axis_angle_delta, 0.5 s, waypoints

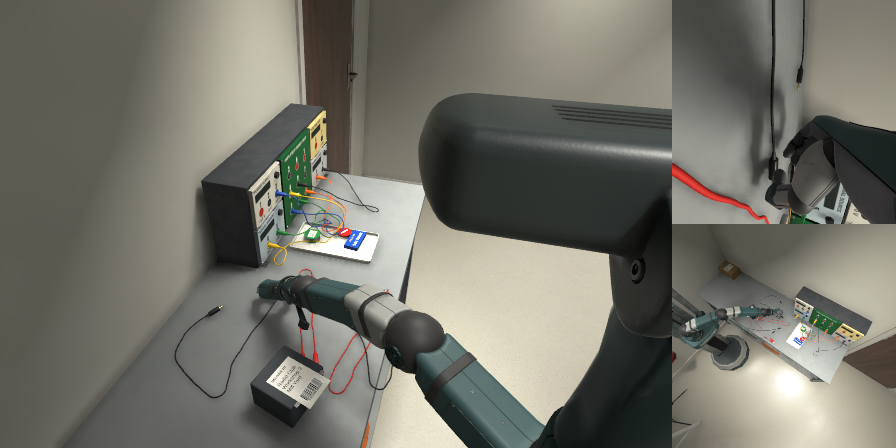R 580 660 15, 72 9 -68, -13 99 0, 11, tips 17 28 106, 17 66 108, 7 43 74. Base. Camera -193 271 857, 78 23 -58, 28 -96 0

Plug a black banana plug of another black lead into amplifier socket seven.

position: 0.0 0.0 -1.5; gripper: 1.0; thumb: 0.0 0.3 0.0; index: 0.1 -0.3 0.0; middle: 0.0 0.1 -0.1
base: 0.0 0.0 0.0
